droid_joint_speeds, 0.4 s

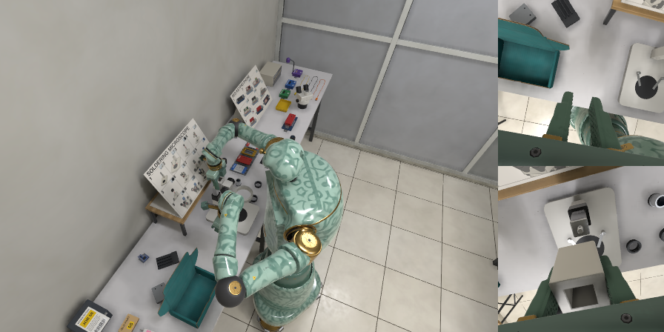R joints 73 59 -58 131 143 -132 -30, 345 -234 251, -10 7 -99, -52 -86 -1, 46. L joints 110 32 -77 131 131 -112 -74, 359 70 354, 26 -14 -96, -51 -86 -1, 22. Torso joints 339. Base. Camera 326 720 1443, -9 -66 -75, -99 12 1

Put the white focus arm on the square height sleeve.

[-0.04, 0.07, 0.03, 0.01, -0.01, 0.01, -0.07, 0.68, 0.00, -0.01, 0.00, 0.00, 0.00, 0.00, 0.00, 0.80, 0.000, 0.000, 0.000, 0.000]
